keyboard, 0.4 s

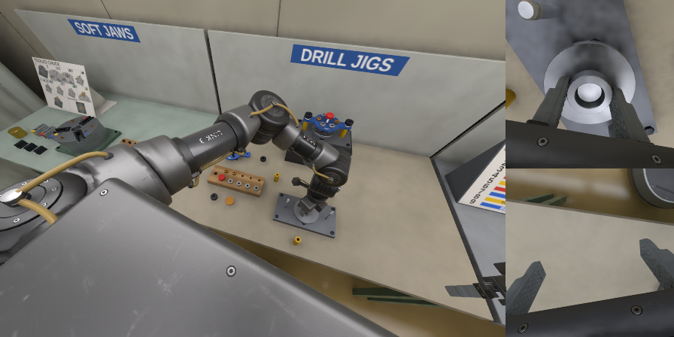R 533 491 4, 0 100 0, -100 0 -7, 110. L 222 656 269, 1 100 0, 80 0 60, 47. Base. Head 27 54. Camera 710, 0 81 59, 100 0 0

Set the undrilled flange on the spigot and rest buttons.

L> a1 f2 z15
